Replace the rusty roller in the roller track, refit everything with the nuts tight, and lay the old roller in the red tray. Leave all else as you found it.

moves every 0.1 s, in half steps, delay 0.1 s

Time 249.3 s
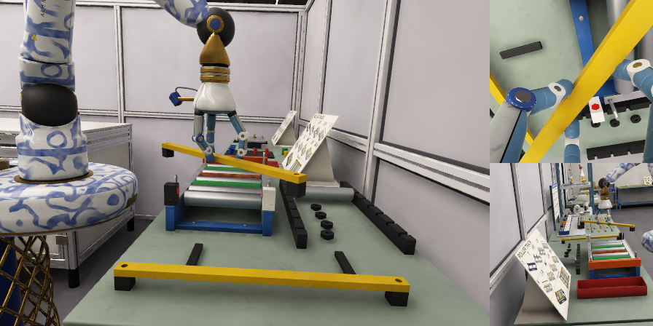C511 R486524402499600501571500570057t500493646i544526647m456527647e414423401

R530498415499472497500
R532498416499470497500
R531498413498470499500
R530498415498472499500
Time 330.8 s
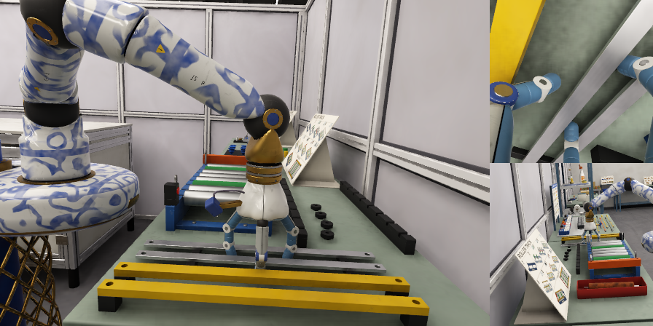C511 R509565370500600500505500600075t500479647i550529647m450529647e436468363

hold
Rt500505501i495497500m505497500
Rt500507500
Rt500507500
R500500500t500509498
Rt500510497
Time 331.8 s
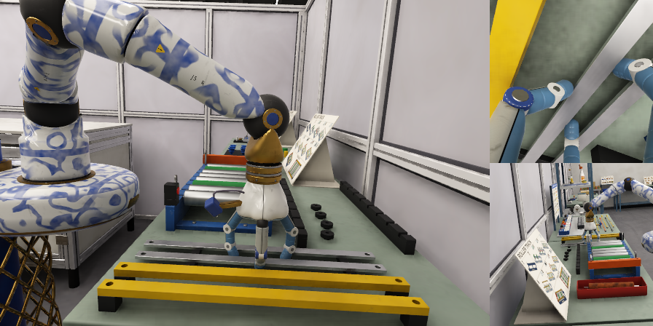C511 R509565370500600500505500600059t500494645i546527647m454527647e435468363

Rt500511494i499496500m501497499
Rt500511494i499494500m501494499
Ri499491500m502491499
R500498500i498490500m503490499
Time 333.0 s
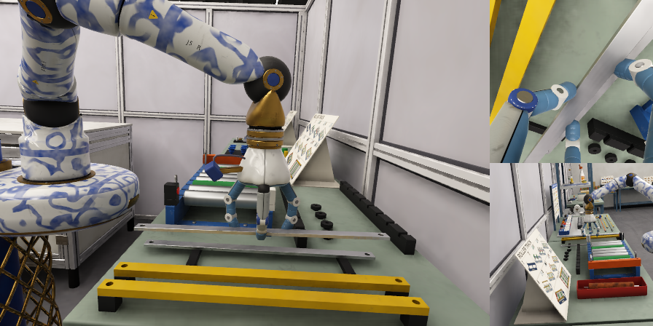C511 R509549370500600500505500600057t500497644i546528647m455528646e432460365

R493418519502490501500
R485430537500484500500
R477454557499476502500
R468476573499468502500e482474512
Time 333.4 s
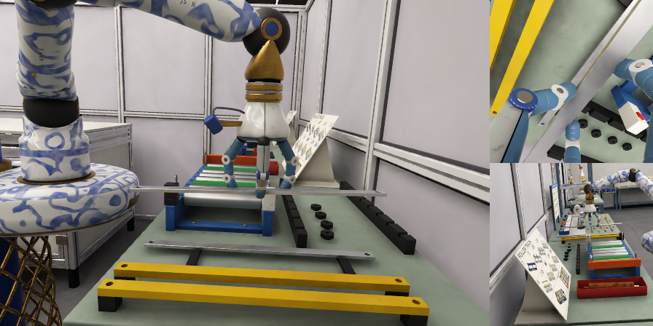C511 R507532374501600500498500600057t500497644i546528647m455528646e427452368

R468492580500464500500
R466498583502462501500
R466500585502462501500
R466500583502464501500
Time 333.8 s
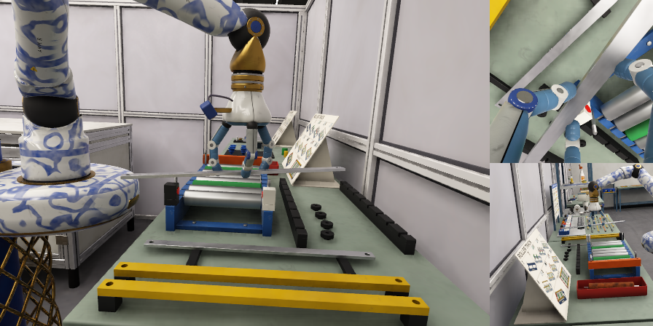C511 R500529391500600500472500596057t500497644i546528647m455528646e424446371

R464502583502464501500e501492509
R464502585500464500500e503494508
R466500583500464500500e508494512
R466500583501464503500e511494515
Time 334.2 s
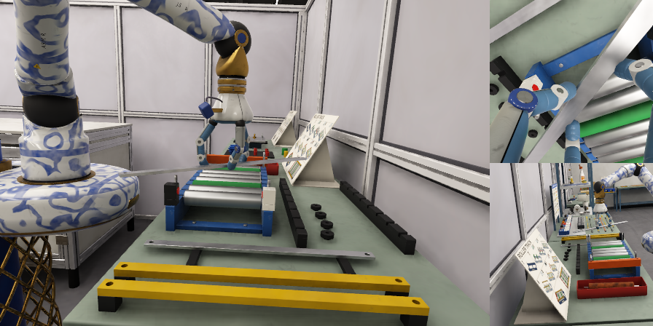C511 R493529409501600499447501585057t500497644i546528647m455528646e423443374

R466502585501462503500
R466502583502462501500
R464500583502464501500
R464500583502464501500
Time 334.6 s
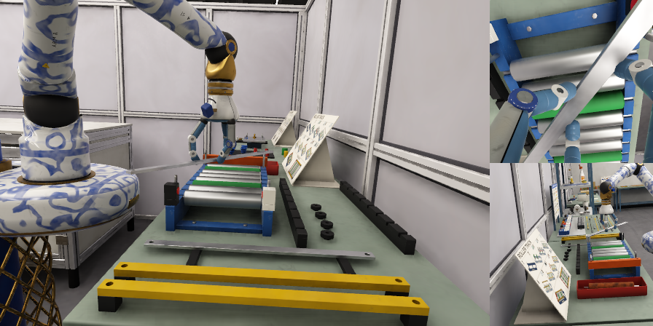C511 R485530428500600499425501566057t500497644i546528647m455528646e426442379

R466500583502464501500
R466500583502464501500
R464500583502464501500e536506528
R464502583502464501500e539508531
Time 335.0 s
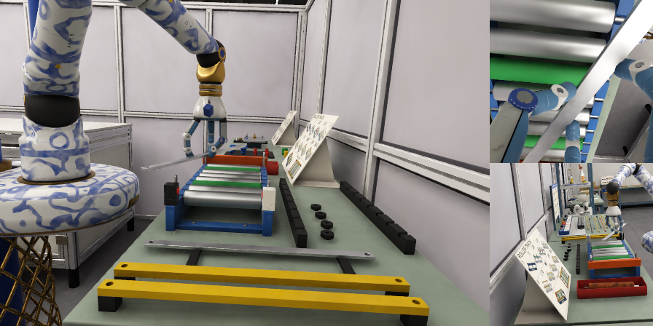C511 R478530447500600500409500543057t500497644i546528647m455528646e432441385

R468502580502464501500e538508539
R469502578500466500500e537508543
R471502566500472500500
R476508553502476501500
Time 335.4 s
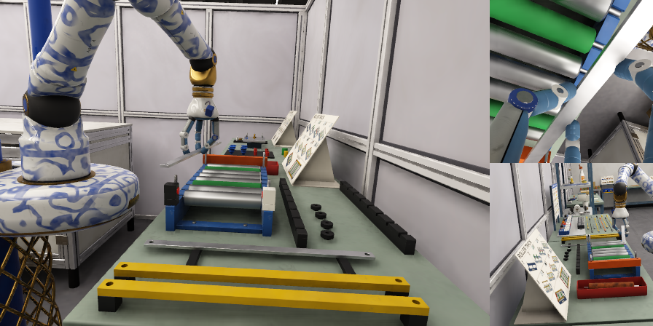C511 R470531464500600499401500517057t500497644i546528647m455528646e440442394

R487516533502484501500
R494520515
R499514504
hold
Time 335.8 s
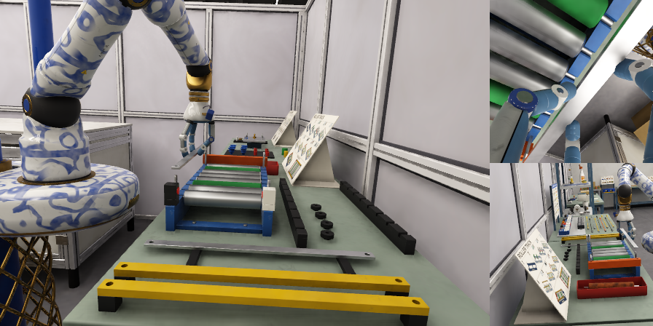C511 R467534472500600499400500505057t500497644i546528647m455528646e445444399

hold
hold
R500502500
R499506502
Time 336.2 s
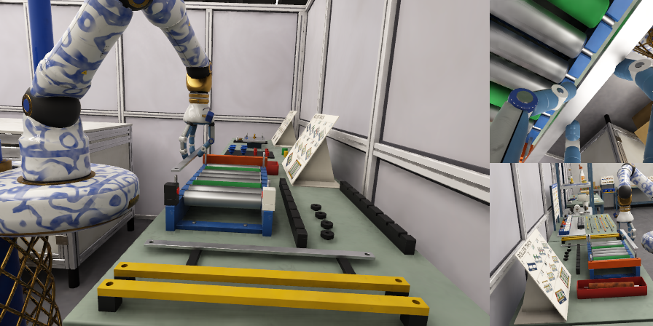C511 R467535472500600500400500505057t500497644i546528647m455528646e445444399

R497508501
R498508499
R498504499
hold
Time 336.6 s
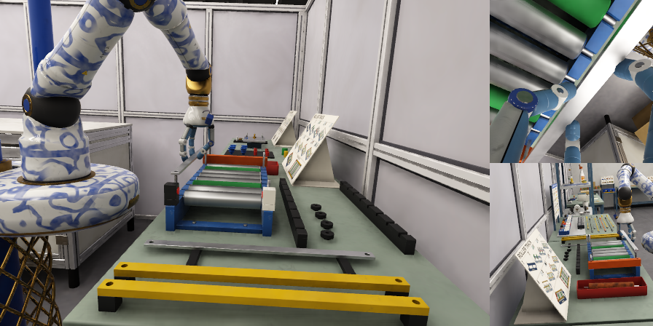C511 R467537473500600500400500505057t500497644i546528647m455528646e446444400

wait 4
R501500498
hold
hold
hold
R500500500
R499502502497502501500
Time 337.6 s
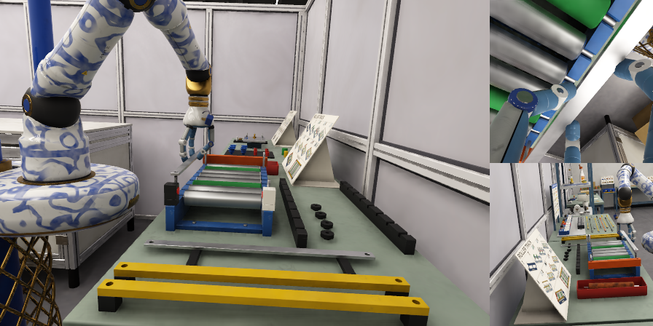C511 R467537472500600500400500505057t500497644i546528647m455528646e446444400

R499506502
R500508500
R498508499
R498506499
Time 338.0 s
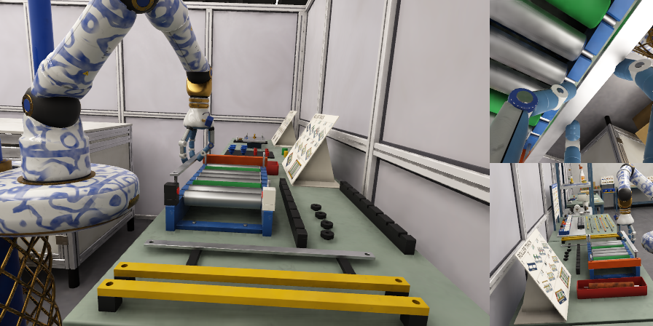C511 R467538473500600499400500506057t500497644i546528647m455528646e447445401

hold
R500500500
hold
hold
R500514500
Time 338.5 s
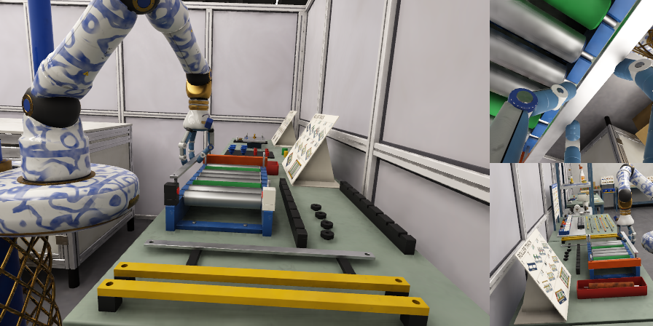C511 R467539472500600499400500506057t500497644i546528647m455528646e447445401

R500530500
R500536500
R500536500
R500530500
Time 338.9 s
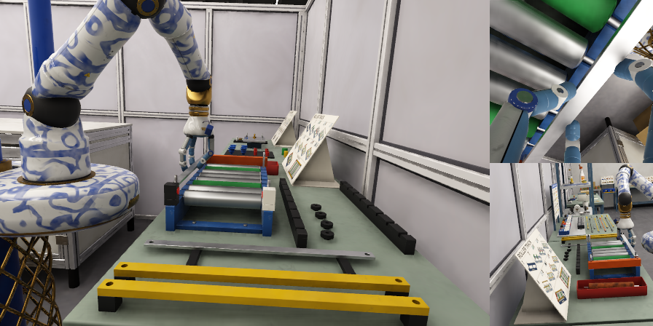C511 R467545473499600498400500506057t500497644i546528647m455528646e449447402

R500524500
R500520500
R498514499
R500506500
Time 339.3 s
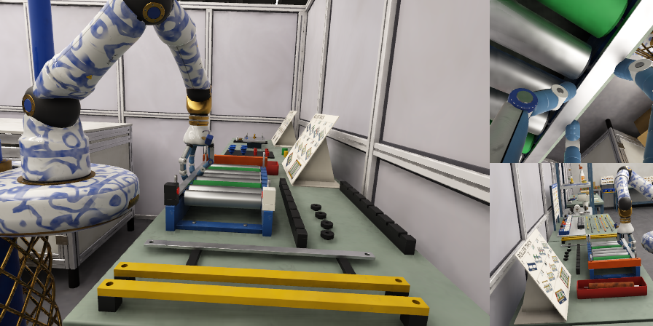C511 R467551473499600498400500506057t500497644i546528647m455528646e452449404

R500500500
hold
hold
Rt500495500i507504500m493504500
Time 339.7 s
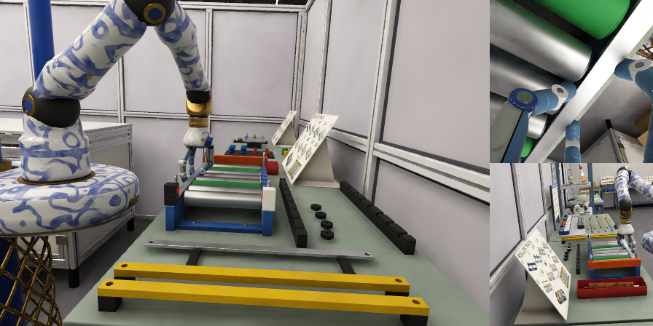C511 R467552472500600499400500506057t500497644i546528647m455528646e452449404

Ri509505499m491505499
Ri509505499m491505499
R500500500t500495499
Rt500493500i499500500m501500500
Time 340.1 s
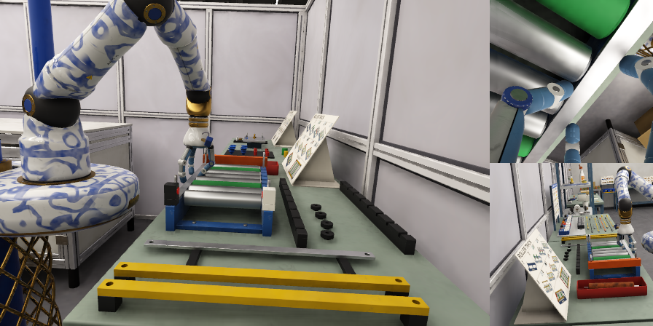C511 R467552473500600499400500506070t500493644i553532646m448532645e452449404

Rt500492502i497498501m503498501
Rm504498501
Rt500496503
Rt500497503i499499500
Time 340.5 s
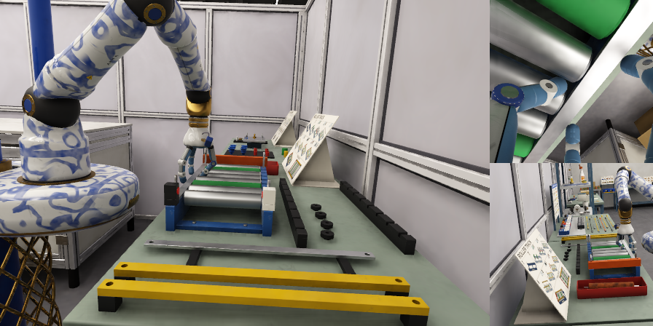C511 R467552472500600499400500506074t500486645i552531647m449532646e452449404

hold
Ri499500500
Rt500501500
R500496500t500503498
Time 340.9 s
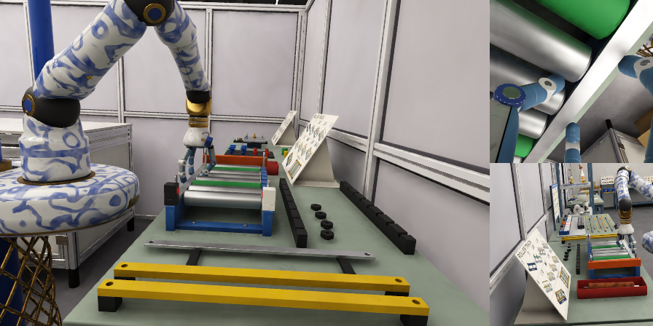C511 R467552472500600499400500506074t500483648i551530647m450531646e452449404

R500476500t500503497e493494491
R500450500e483484484
R501424496t500499499i501500500m499499500e469474481
R504410489500504500500t500497501e460468477
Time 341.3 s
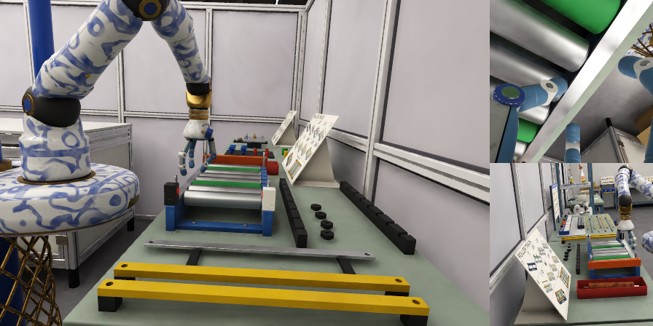C511 R467544472500600499400500506072t500486645i550531647m450531646e450447402

R514416465500516500500e452470463
R527436438500530500500m499500501
R537464418499540502500t500499501
R543488410499544502500
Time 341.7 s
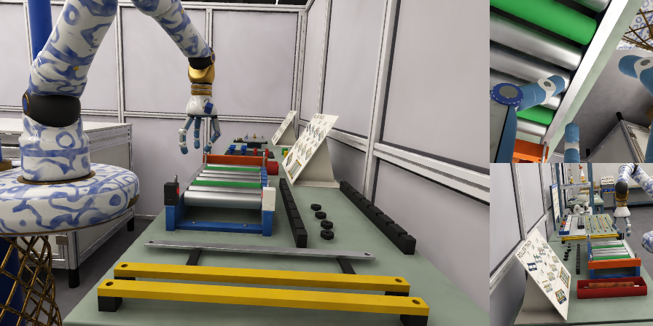C511 R471528463500600500402500522074t500484646i551530647m449530646e440441394

R545498404499546502500
R546498402500548500500
R545500404498546499500
R545500404498546499500e474504472
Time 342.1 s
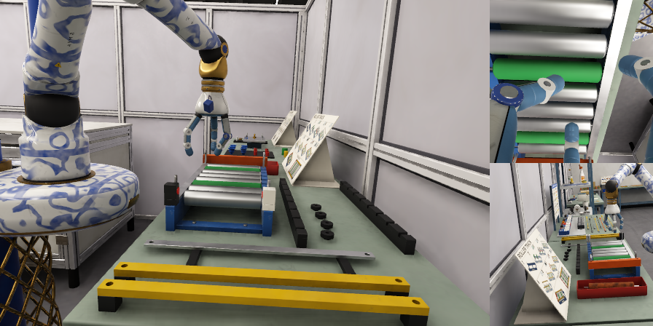C511 R481527442499600500416499554075t500483647i551530647m448530647e431440385

R545500404498548499500e478506474
R544500401498548499500
R545500404498546499500
R544500406498546499500
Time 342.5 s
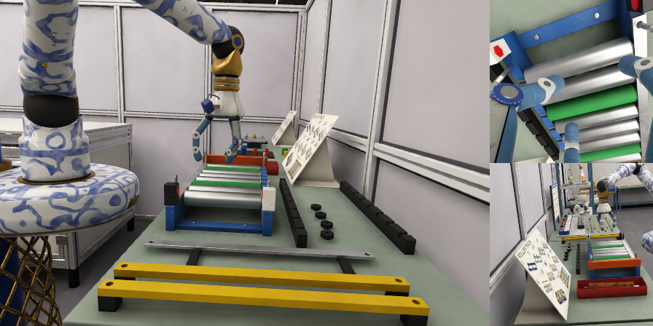C511 R491527420499600500441499581075t500483647i551530647m448530647e426441379

R545500404498546499500
R545500404500546500500
R545500404501548498500e507520481
R544504408499546497500e513524484
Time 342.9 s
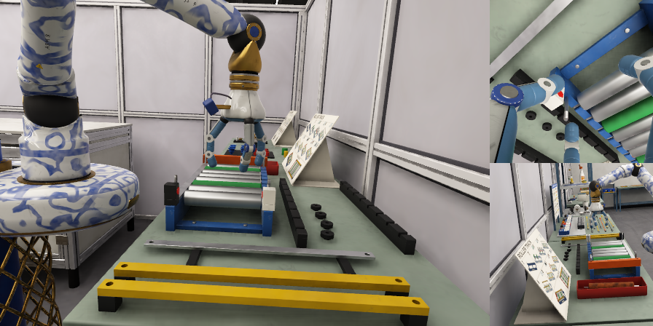C511 R500528399499600501473499596075t500483647i551530647m448530647e426444375

R538520416498542499500e519528484
R534538432498534499500
R523556453498522499500
R511568478499510497500
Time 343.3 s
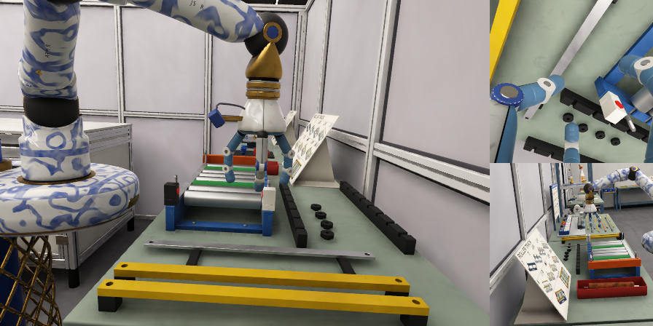C511 R508533382499600501502499600075t500483647i551530647m448530647e430450371

R505574493499504497500
R502572501
R501564503498500499500e515528489
R499552502
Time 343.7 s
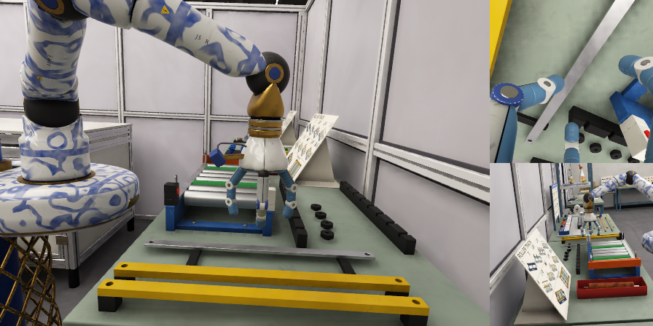C511 R509549380500600500505500600075t500483647i551530647m448530647e434457369

R500530500i501499500
hold
hold
hold
R499518502
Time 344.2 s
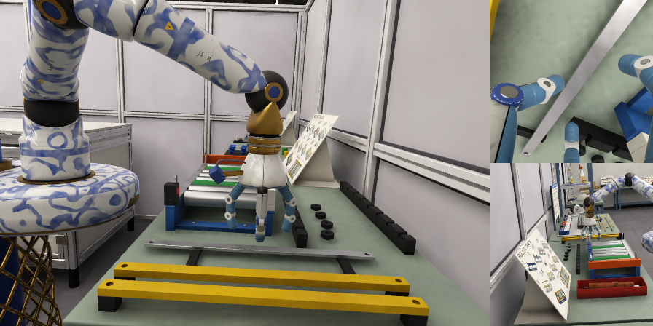C511 R509555380500600500505500600075t500483647i552529647m448530647e436460368

R499534502
R501536503
R499530502
R499526502
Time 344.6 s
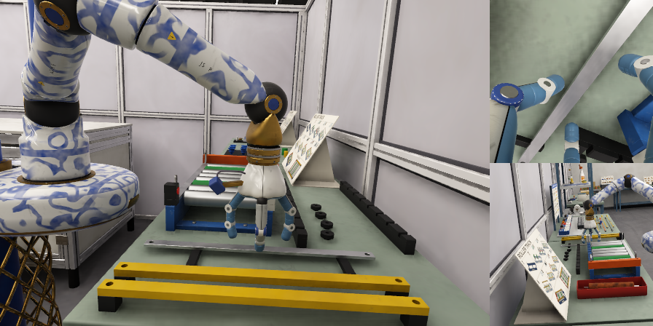C511 R509561381500600500505500600075t500483647i552529647m448530647e437463367

R500520500
R500512500
hold
hold
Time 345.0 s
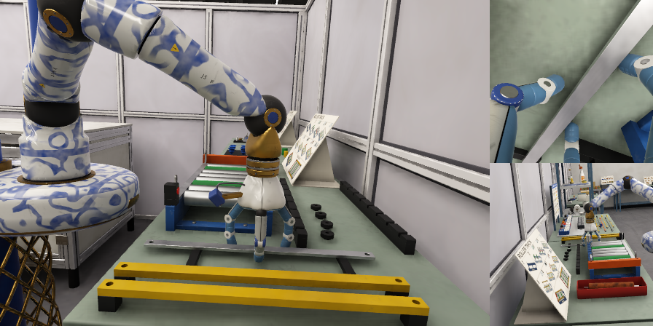C511 R509565381500600500505500600075t500483647i552529647m448530647e438465367

Rt500506500i494497500m506496500
Rt500509498
Rt500509498i494497500
Rt500510496i496498500
Rt500509497i498499500
